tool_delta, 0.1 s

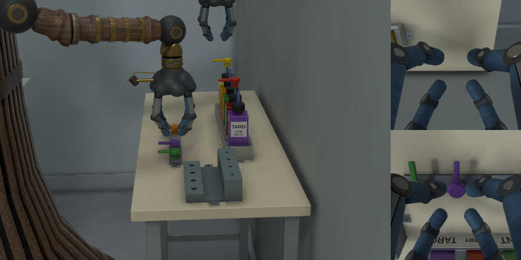R -70 579 1639, 0 100 0, 68 0 73, 43, tips 0 -31 179, 31 0 179, 0 31 178, -31 0 178. L 72 409 2151, -1 100 0, -73 0 68, 50, tips 0 35 178, 35 0 178, 0 -35 178, -35 1 178. Base. Camera 656, 0 34 94, 100 1 0

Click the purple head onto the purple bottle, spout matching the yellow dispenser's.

R500501506500500499501t500500500i500500500m500500500r500500500 L500500500500500500501t500500500i501500500m500500500r500500500 B500500500
